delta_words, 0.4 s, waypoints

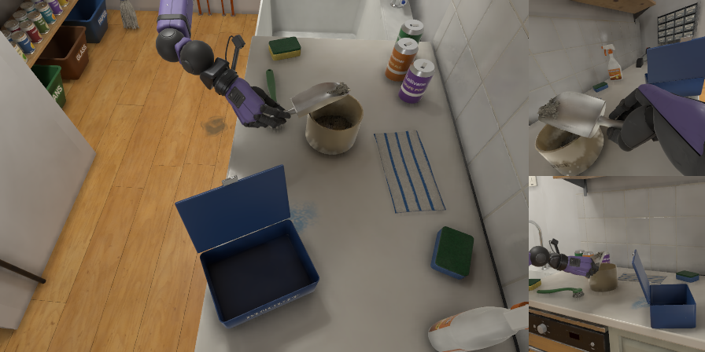R 28 587 541, 79 60 10, 21 -11 -97, 10, tips 14 33 122, 23 58 122, 6 58 122, -8 29 64, -17 31 57. Base. Camera 710, -2 85 53, 100 3 0

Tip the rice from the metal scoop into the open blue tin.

R down 4 away 10 tipaway 3 cw 5 tipright 12 close 10t504521492i498489496m500492496r500500500l501500501 B500500500
